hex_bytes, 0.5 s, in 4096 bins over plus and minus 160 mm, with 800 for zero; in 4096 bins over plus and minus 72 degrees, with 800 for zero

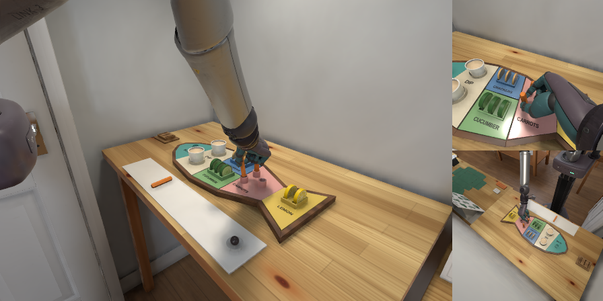R 43 327 652, -29 89 36, 78 0 63, 3, tips 16 34 124, 16 60 125, 7 44 68, -10 41 61, -21 40 55. Base. Camera 413, -1 40 91, 100 2 0

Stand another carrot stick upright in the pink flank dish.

74980380A80D98B7F7FFF800800800800800800800800800800800800800800800800800800
